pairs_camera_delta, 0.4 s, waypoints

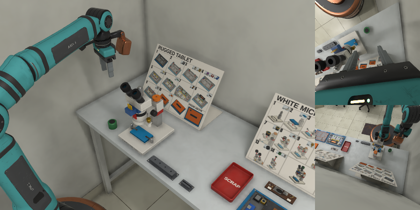R -214 -146 1197, 3 79 62, -56 -50 66, 58. Base. Camera 934, -3 -78 -62

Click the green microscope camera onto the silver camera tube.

position x=-8 y=+144 z=+100 rotation rx=-0.1 ry=-10.4 rz=-8.3 | base forward=+0 left=+0 turn_left=+0.0
